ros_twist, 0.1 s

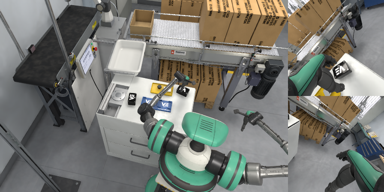R 453 -205 200, 0 0 -100, 100 0 0, 96, tips 15 -12 123, 21 106 124, 4 106 125, -13 107 122, -28 104 102. L 612 269 122, -2 0 -100, -100 4 2, 71, tips 15 -6 125, 21 -92 126, 4 -94 125, -12 -96 122, -28 -97 106. Base. Camera -559 -17 1433, 56 30 -77, 49 -87 1

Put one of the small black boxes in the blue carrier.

right_twist: {linear: {x: 0.000, y: 0.000, z: 0.000}, angular: {x: 0.00, y: 0.00, z: 0.00}}
right_gripper: {position: 0.096}
right_thumb: {thumb_x: 0.000, thumb_y: 0.000, thumb_z: 0.000}
right_index: {index_x: 0.000, index_y: 0.000, index_z: 0.000}
right_middle: {middle_x: 0.000, middle_y: 0.000, middle_z: 0.000}
right_ring: {ring_x: 0.000, ring_y: 0.000, ring_z: 0.000}
right_little: {little_x: 0.000, little_y: 0.000, little_z: 0.000}
left_twist: {linear: {x: 0.103, y: 0.036, z: -0.093}, angular: {x: 0.00, y: 0.00, z: 0.00}}
left_gripper: {position: 0.082}
left_thumb: {thumb_x: 0.000, thumb_y: 0.000, thumb_z: 0.000}
left_index: {index_x: 0.000, index_y: 0.000, index_z: 0.000}
left_middle: {middle_x: 0.000, middle_y: -0.010, middle_z: 0.000}
left_ring: {ring_x: 0.000, ring_y: 0.000, ring_z: 0.000}
left_little: {little_x: 0.000, little_y: 0.000, little_z: 0.000}
cmd_vel: {linear: {x: 0.000, y: 0.000}, angular: {z: 0.00}}
